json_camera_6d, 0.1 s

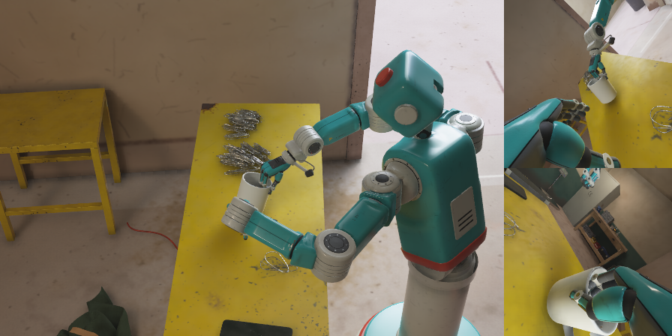R 38 55 1868, -25 83 49, -90 -1 -43, 0, tips 19 27 81, 15 35 82, 3 26 78, -7 28 37, -15 27 34. L -16 124 1652, 2 63 78, 5 78 -63, 60, tips 10 4 82, 14 -66 83, 3 -66 82, -8 -66 80, -18 -65 69. Camera 1857, -2 -76 -65
{"right": {"position": [0.038, 0.055, 1.868], "rotation": [0.350, 0.551, -0.757, -0.903, -0.014, -0.428], "gripper": 0.000, "thumb": [0.019, 0.027, 0.081], "index": [0.015, 0.035, 0.082], "middle": [0.003, 0.026, 0.078], "ring": [-0.007, 0.028, 0.037], "little": [-0.015, 0.027, 0.034]}, "left": {"position": [-0.016, 0.124, 1.652], "rotation": [0.999, -0.052, 0.015, 0.050, 0.775, -0.630], "gripper": 0.060, "thumb": [0.010, 0.004, 0.082], "index": [0.014, -0.066, 0.083], "middle": [0.003, -0.066, 0.082], "ring": [-0.008, -0.066, 0.080], "little": [-0.018, -0.065, 0.069]}}

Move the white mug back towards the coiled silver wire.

{"right": {"position": [0.038, 0.054, 1.867], "rotation": [0.350, 0.551, -0.758, -0.904, -0.012, -0.427], "gripper": 0.000, "thumb": [0.012, 0.056, 0.062], "index": [0.011, 0.018, 0.071], "middle": [0.002, 0.018, 0.072], "ring": [-0.007, 0.028, 0.037], "little": [-0.014, 0.027, 0.034]}, "left": {"position": [-0.016, 0.124, 1.652], "rotation": [0.999, -0.052, 0.015, 0.050, 0.775, -0.630], "gripper": 0.061, "thumb": [0.010, 0.005, 0.082], "index": [0.014, -0.066, 0.083], "middle": [0.003, -0.066, 0.082], "ring": [-0.008, -0.066, 0.080], "little": [-0.018, -0.066, 0.069]}}
